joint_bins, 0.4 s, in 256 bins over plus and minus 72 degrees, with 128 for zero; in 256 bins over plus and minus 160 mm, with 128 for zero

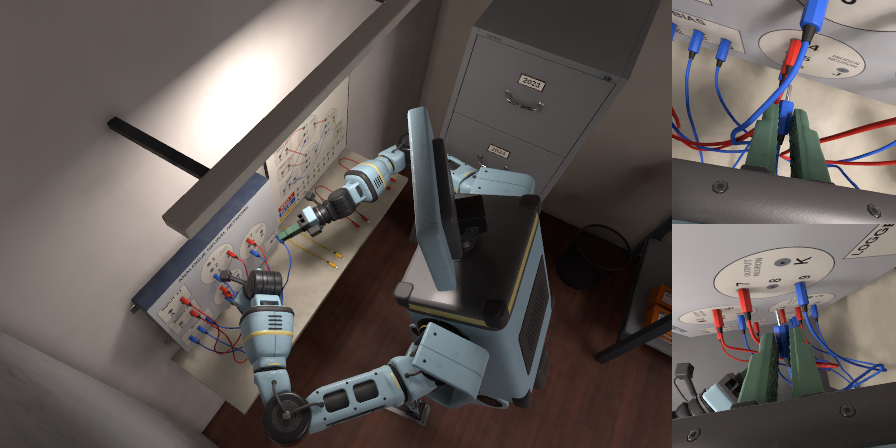R joints 102 31 -86 106 -156 26 -45, 589 47 226, 58 76 -28, -3 -33 -95, 11. L joints 121 52 -92 107 -112 73 -123, 600 258 211, 51 -1 -86, -3 -100 0, 11. Torso joints 399. Base. Camera 151 576 1346, 24 -48 -84, -89 -45 1

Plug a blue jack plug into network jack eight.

128 128 128 128 128 128 128 1 128 127 128 127 128 128 128 0 128 128 128 128
